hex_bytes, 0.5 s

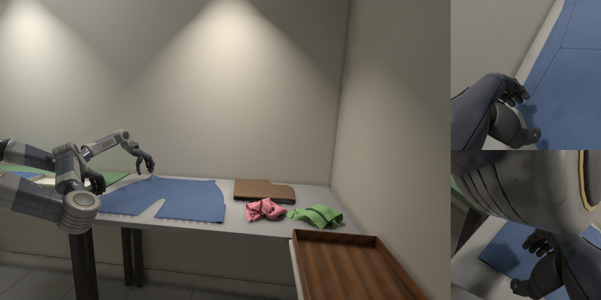R -558 412 982, 0 100 0, 14 0 99, 54, tips 15 13 124, 21 82 126, 4 83 125, -12 82 122, -28 84 109. L -437 412 1337, -1 100 -1, -70 -1 -71, 51, tips 15 -15 125, 21 -82 126, 4 -82 125, -12 -83 121, -28 -84 109. Base. Camera 1259, 0 21 98, 100 -2 0

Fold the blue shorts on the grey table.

9E197C97580E81573A7B88017E57FC80C7E48018017DC7FB8007EF8008017E18027376539588048007D27EC7FE7FA7FD80083480080082980080081A80080081C801800800800
